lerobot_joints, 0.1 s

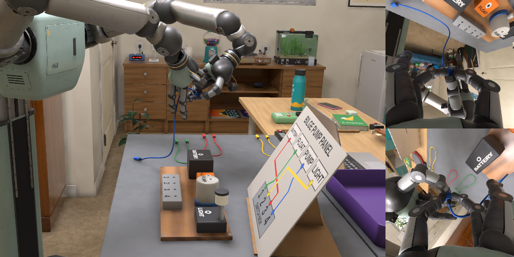R joints 123 38 -124 103 -24 28 -66, 593 -28 274, 15 69 -71, -48 -58 -66, 7, tips 0 -15 145, 23 78 145, 0 9 147, -23 80 144. L joints 110 4 -127 48 -55 86 -68, 595 -17 261, -48 -57 -66, 76 -65 1, 9, tips 0 15 129, 23 -78 145, 0 -11 131, -23 -78 145. Torso joints 694. Base. Camera 953 -1317 551, -26 92 -28, 96 28 3
{"right_j1.pos": 123.4, "right_j2.pos": 38.5, "right_j3.pos": -123.8, "right_j4.pos": 102.8, "right_j5.pos": -23.7, "right_j6.pos": 27.9, "right_j7.pos": -65.8, "right_grip.pos": 5, "right_thumb_x.pos": 0.0, "right_thumb_y.pos": -15.5, "right_thumb_z.pos": 144.7, "right_index_x.pos": 23.0, "right_index_y.pos": 77.6, "right_index_z.pos": 145.4, "right_middle_x.pos": 0.0, "right_middle_y.pos": 9.1, "right_middle_z.pos": 146.8, "right_ring_x.pos": -23.0, "right_ring_y.pos": 80.2, "right_ring_z.pos": 144.4, "left_j1.pos": 109.6, "left_j2.pos": 4.5, "left_j3.pos": -126.7, "left_j4.pos": 48.3, "left_j5.pos": -55.4, "left_j6.pos": 85.6, "left_j7.pos": -68.0, "left_grip.pos": 7, "left_thumb_x.pos": 0.0, "left_thumb_y.pos": 15.5, "left_thumb_z.pos": 128.6, "left_index_x.pos": 23.0, "left_index_y.pos": -78.3, "left_index_z.pos": 145.0, "left_middle_x.pos": 0.0, "left_middle_y.pos": -11.1, "left_middle_z.pos": 130.5, "left_ring_x.pos": -23.0, "left_ring_y.pos": -77.8, "left_ring_z.pos": 145.4, "t1.pos": 693.8, "forward.pos": 0.0, "left.pos": 0.0, "turn_left.pos": 0.0}

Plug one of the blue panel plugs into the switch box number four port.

{"right_j1.pos": 123.4, "right_j2.pos": 38.5, "right_j3.pos": -123.7, "right_j4.pos": 102.8, "right_j5.pos": -23.7, "right_j6.pos": 27.9, "right_j7.pos": -65.8, "right_grip.pos": 0, "right_thumb_x.pos": 0.0, "right_thumb_y.pos": -0.8, "right_thumb_z.pos": 138.4, "right_index_x.pos": 23.0, "right_index_y.pos": 77.5, "right_index_z.pos": 145.5, "right_middle_x.pos": 0.0, "right_middle_y.pos": -15.2, "right_middle_z.pos": 134.5, "right_ring_x.pos": -23.0, "right_ring_y.pos": 79.5, "right_ring_z.pos": 144.7, "left_j1.pos": 109.9, "left_j2.pos": 4.3, "left_j3.pos": -128.3, "left_j4.pos": 47.3, "left_j5.pos": -54.2, "left_j6.pos": 87.1, "left_j7.pos": -67.8, "left_grip.pos": 13, "left_thumb_x.pos": 0.0, "left_thumb_y.pos": 20.5, "left_thumb_z.pos": 128.7, "left_index_x.pos": 23.0, "left_index_y.pos": -81.6, "left_index_z.pos": 143.6, "left_middle_x.pos": 0.0, "left_middle_y.pos": -16.1, "left_middle_z.pos": 130.5, "left_ring_x.pos": -23.0, "left_ring_y.pos": -81.2, "left_ring_z.pos": 143.4, "t1.pos": 693.8, "forward.pos": 0.1, "left.pos": 0.0, "turn_left.pos": 0.0}
